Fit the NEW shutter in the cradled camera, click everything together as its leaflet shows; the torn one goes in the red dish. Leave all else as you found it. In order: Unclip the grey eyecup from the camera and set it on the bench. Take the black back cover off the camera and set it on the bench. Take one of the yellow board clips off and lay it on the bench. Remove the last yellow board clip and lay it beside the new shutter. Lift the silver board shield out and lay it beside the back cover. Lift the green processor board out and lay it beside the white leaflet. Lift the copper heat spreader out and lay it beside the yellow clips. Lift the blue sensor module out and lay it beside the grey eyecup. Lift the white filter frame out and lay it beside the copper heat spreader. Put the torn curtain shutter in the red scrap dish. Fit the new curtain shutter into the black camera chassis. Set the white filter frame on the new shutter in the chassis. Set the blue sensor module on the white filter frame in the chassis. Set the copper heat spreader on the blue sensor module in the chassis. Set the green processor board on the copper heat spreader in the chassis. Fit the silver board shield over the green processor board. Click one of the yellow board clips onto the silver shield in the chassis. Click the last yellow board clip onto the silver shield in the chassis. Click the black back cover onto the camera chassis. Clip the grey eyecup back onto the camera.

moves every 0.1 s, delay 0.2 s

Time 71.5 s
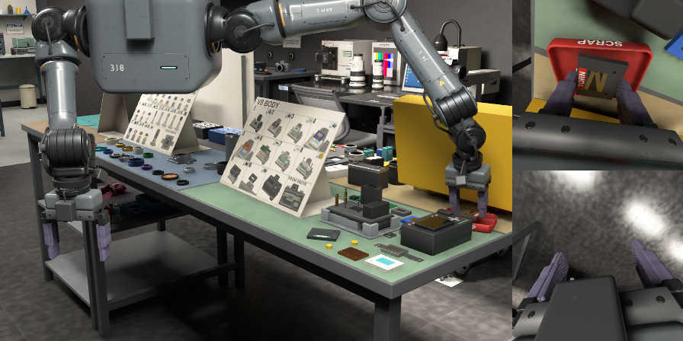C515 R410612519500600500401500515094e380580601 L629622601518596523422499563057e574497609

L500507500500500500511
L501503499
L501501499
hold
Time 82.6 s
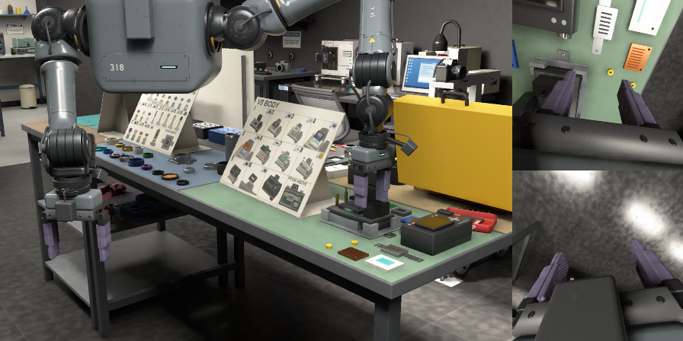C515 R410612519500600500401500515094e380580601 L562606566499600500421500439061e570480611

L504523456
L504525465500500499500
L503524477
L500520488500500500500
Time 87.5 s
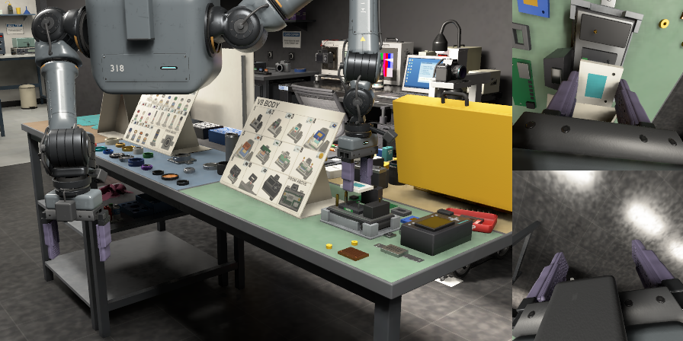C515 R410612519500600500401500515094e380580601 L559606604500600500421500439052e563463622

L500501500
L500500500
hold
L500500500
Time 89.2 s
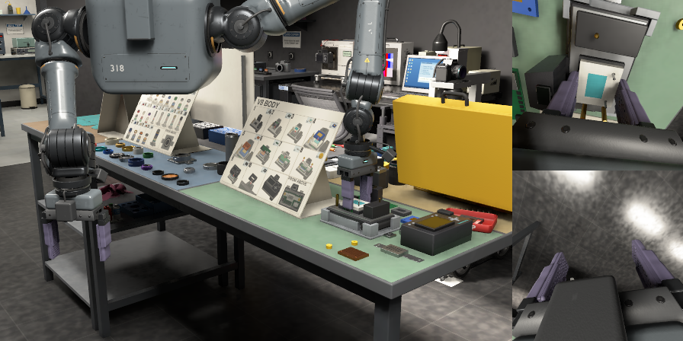C515 R410612519500600500401500515094e380580601 L559616604500600500421500439052e568473619

hold
L500501500500500500510
L500501500500500500506
hold
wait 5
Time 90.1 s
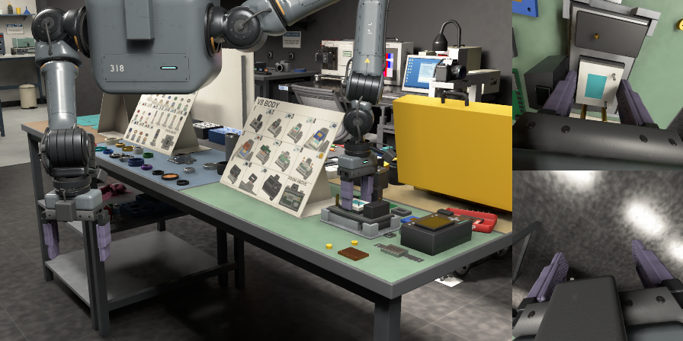C515 R410612519500600500401500515094e380580601 L559617604500600500421500439058e568473619

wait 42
L500498500
L500491500
L500483500
L500477500
L502474500
L509475500
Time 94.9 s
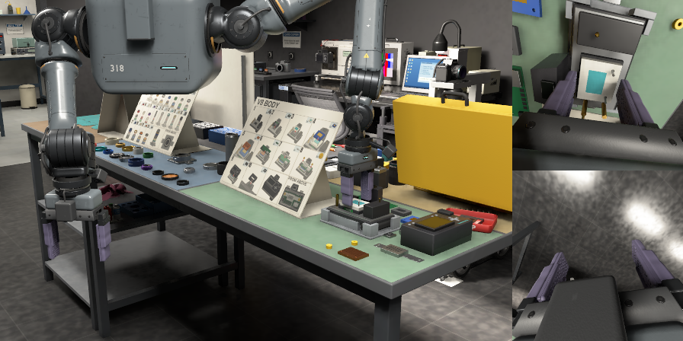C515 R410612519500600500401500515094e380580601 L559611604500600500421500439058e565466621

L520479501
L536486501
L548495501
L551504501
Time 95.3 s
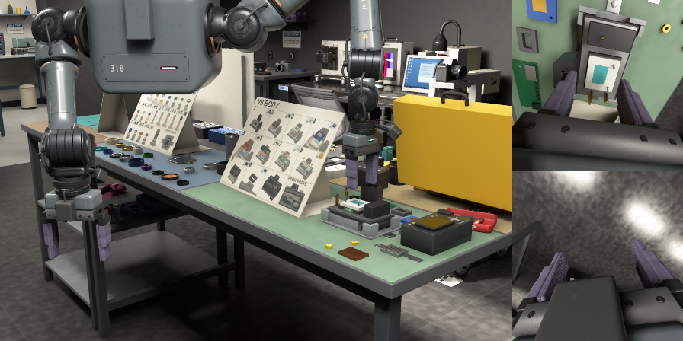C515 R410612519500600500401500515094e380580601 L568601604500600500421500439058e560458623

L549513502
L546523502
L537531501
L524536501
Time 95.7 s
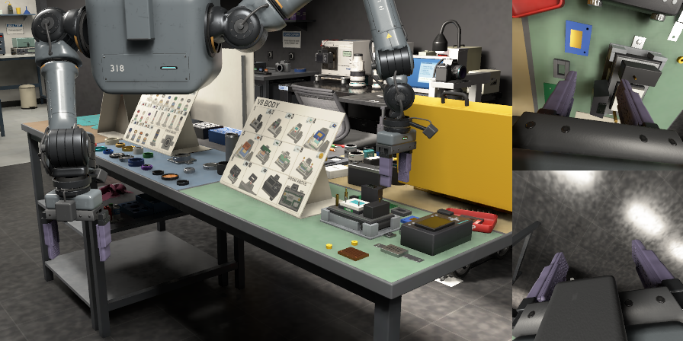C515 R410612519500600500401500515094e380580601 L587604604500600500421500439058e565466621

L512535500
L504527500
L501517500
L500509499
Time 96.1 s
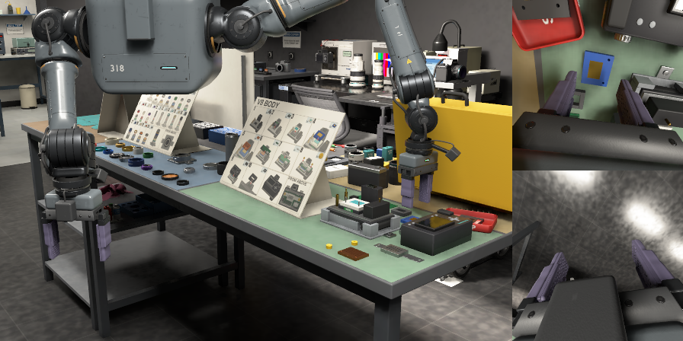C515 R410612519500600500401500515094e380580601 L597619604499600500421500439058e571480618

L500505499
L500502500
hold
hold
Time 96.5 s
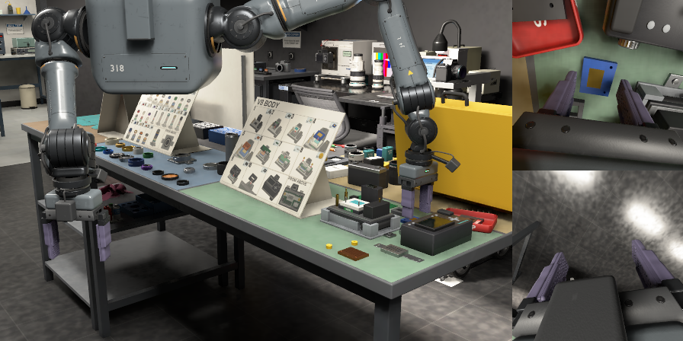C515 R410612519500600500401500515094e380580601 L597623604500600500421500439058e572482618

hold
L500505500
L500511500
L499513500
L499511500500500500460
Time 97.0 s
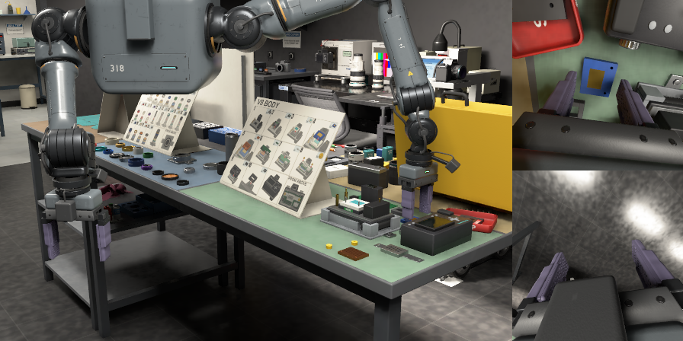C515 R410612519500600500401500515094e380580601 L597625604500600500421500439058e572484617

L500507500500500500460
L501503500500500500460
hold
L500500500500500500460
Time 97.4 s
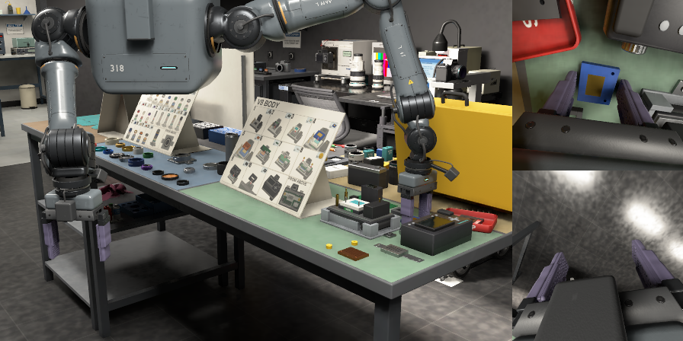C515 R410612519500600500401500515094e380580601 L597629604500600500421500439057e573487617

L499500500500500500490
L499500500500500500490
L500500500500500500490
hold
hold
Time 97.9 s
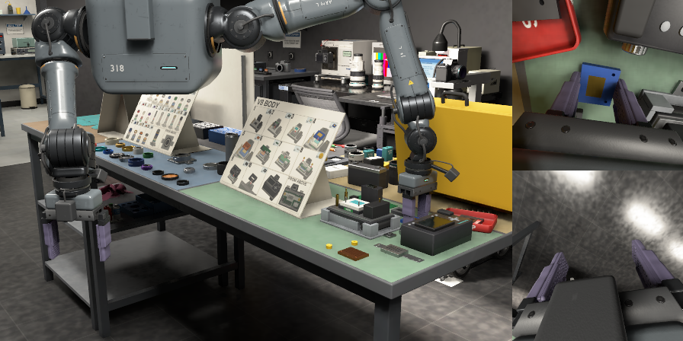C515 R410612519500600500401500515094e380580601 L597629604500600500421500439047e573487617

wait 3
L500493500
L500484500
L499470500
L496459500
L488455500
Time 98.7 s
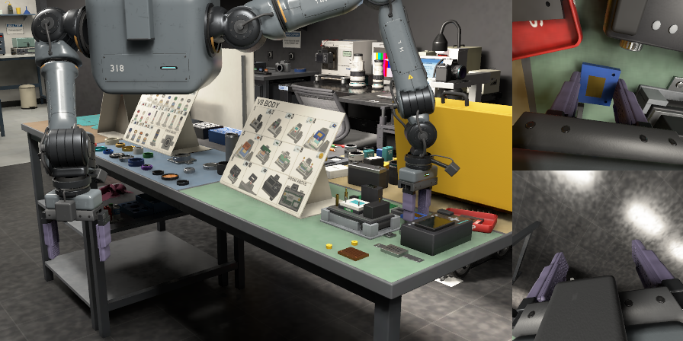C515 R410612519500600500401500515094e380580601 L596621604500600500421500439047e571481618

L477457499
L466465499
L457475499
L451488499
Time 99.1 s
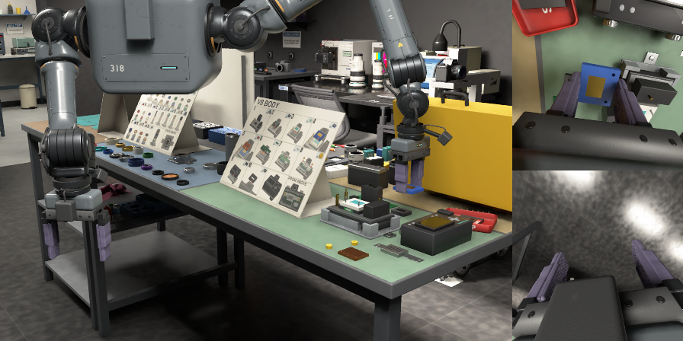C515 R410612519500600500401500515094e380580601 L587603604500600500421500439047e563463621

L450498498
L454506498
L462511499
L476514500
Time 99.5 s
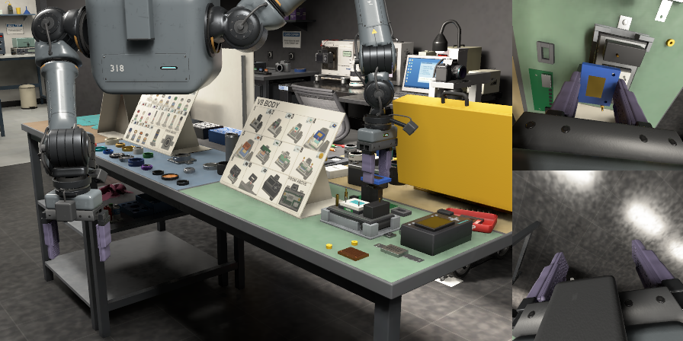C515 R410612519500600500401500515094e380580601 L566601604500600500421500439047e560458622

L489513500
L496509500
L499505500
hold
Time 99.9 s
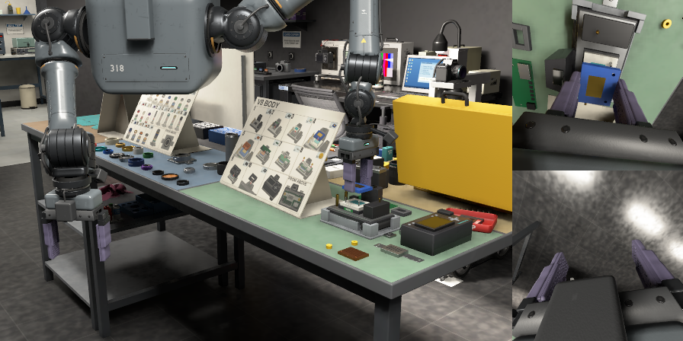C515 R410612519500600500401500515094e380580601 L559606604500600500421500439047e563463621

hold
hold
L501505500
L501511500
L500512500
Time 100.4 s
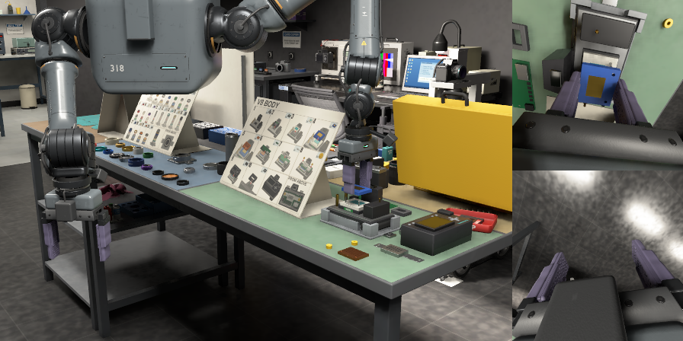C515 R410612519500600500401500515094e380580601 L559607604500600500421500439047e563464620

L499509500
L500508500
L500509500
L500507500
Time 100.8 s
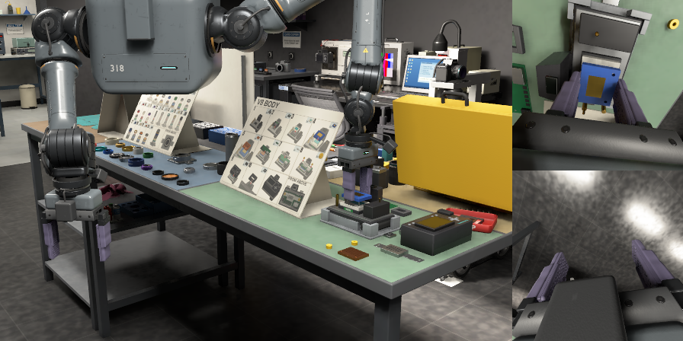C515 R410612519500600500401500515094e380580601 L559612604500600500421500439047e566468619

L500504500
hold
L500501500
hold
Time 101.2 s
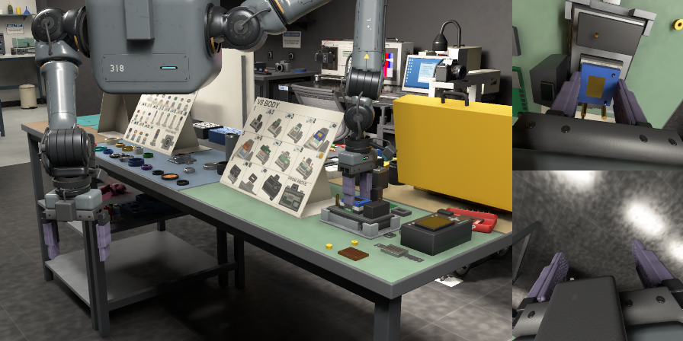C515 R410612519500600500401500515094e380580601 L559614604500600500421500439047e567470619

hold
L500501500500500500510
L500501500500500500507
hold
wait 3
